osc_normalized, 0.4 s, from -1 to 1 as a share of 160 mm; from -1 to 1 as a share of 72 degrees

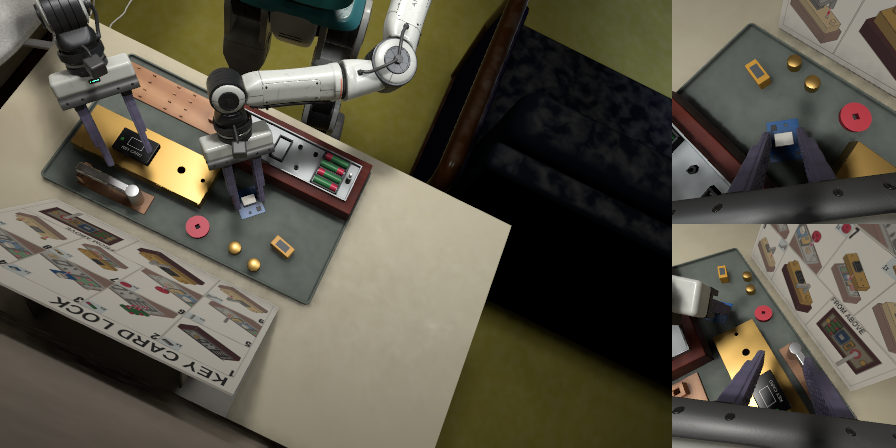R 590 -202 126, 44 35 -83, 62 -78 0, 60. L 584 26 26, 38 25 -89, 57 -82 0, 41. Base. Camera 944 121 1044, -33 9 -94, -21 96 16

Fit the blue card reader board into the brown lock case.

[0.000, 0.000, 0.000, 0.000, 0.000, 0.000, 0.06, 0.000, 0.000, 0.003, 0.000, 0.000, 0.000, 0.66, 0.000, 0.000, 0.000]
